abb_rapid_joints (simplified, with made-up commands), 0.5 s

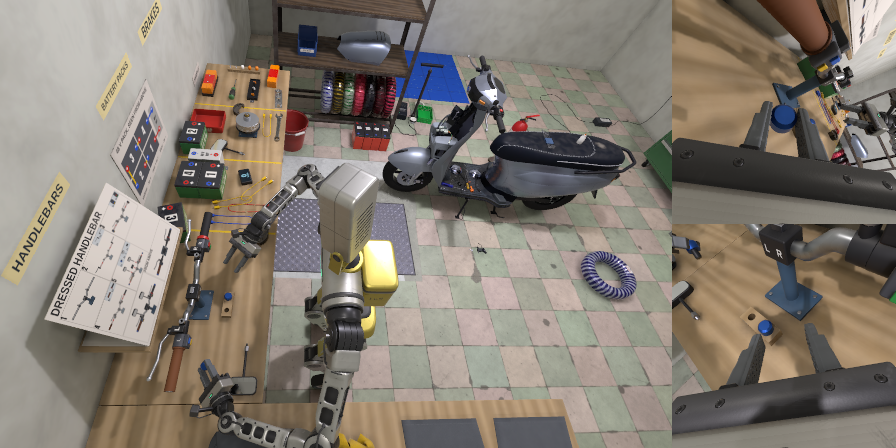R joints 34 61 -56 123 -125 35 6, 437 -124 128, 52 62 -59, 77 -64 0, 48. L joints 15 60 -36 90 -29 38 -59, 483 241 103, 54 -81 -23, -54 -54 65, 28. Torso joints 460. Base. Camera 201 466 1353, -12 -54 -83, -99 4 12
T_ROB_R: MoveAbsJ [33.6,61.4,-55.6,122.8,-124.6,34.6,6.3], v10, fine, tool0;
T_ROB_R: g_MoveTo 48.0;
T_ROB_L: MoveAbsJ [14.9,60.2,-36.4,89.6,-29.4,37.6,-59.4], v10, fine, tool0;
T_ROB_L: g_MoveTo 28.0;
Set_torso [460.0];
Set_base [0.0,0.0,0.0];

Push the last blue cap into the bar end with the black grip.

T_ROB_R: MoveAbsJ [33.2,53.1,-62.3,114.6,-121.2,29.5,-6.7], v150, fine, tool0;
T_ROB_R: g_MoveTo 45.0;
T_ROB_L: MoveAbsJ [11.4,60.6,-28.5,75.7,-14.9,49.5,-52.9], v200, fine, tool0;
T_ROB_L: g_MoveTo 0.0;
Set_base [0.0,-0.2,0.0];
